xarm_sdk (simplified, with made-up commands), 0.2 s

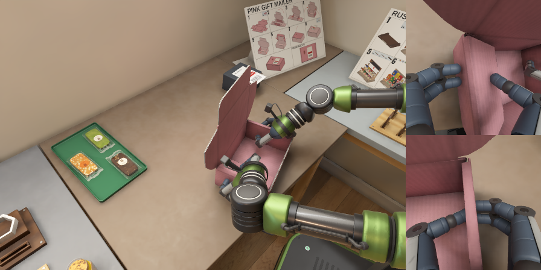R 484 -103 19, 65 -2 -76, 2 -100 5, 4, tips 0 -12 126, 12 9 129, -12 8 129. L 461 109 52, 48 -40 -78, -16 -92 37, 43, tips 0 34 130, 12 -26 131, -12 -25 131. Base. Camera 302 547 692, 36 -59 -72, -85 -53 1
right.set_servo_cartesian([483.6, -103.3, 19.1, 176.4, -40.2, 3.4])
right.set_gripper_position(24)
right.move_thumb(0.0, -12.1, 125.6)
right.move_index(11.5, 8.6, 129.1)
right.move_middle(-11.5, 8.5, 129.2)
left.set_servo_cartesian([461.5, 109.0, 52.4, 155.0, -30.3, 3.2])
left.set_gripper_position(287)
left.move_thumb(0.0, 33.9, 130.2)
left.move_index(11.5, -26.4, 130.9)
left.move_middle(-11.5, -25.1, 131.0)
base.move(0.0, 0.0, 0.0)

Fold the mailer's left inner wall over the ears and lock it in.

right.set_servo_cartesian([483.2, -103.3, 16.1, 176.2, -41.2, 3.4])
right.set_gripper_position(3)
right.move_thumb(0.0, -2.1, 119.7)
right.move_index(11.5, -1.4, 122.9)
right.move_middle(-11.5, -2.1, 123.5)
left.set_servo_cartesian([463.5, 112.5, 39.7, 163.0, -32.2, 3.1])
left.set_gripper_position(261)
left.move_thumb(0.0, 33.5, 129.9)
left.move_index(11.5, -21.4, 130.9)
left.move_middle(-11.5, -24.1, 131.0)
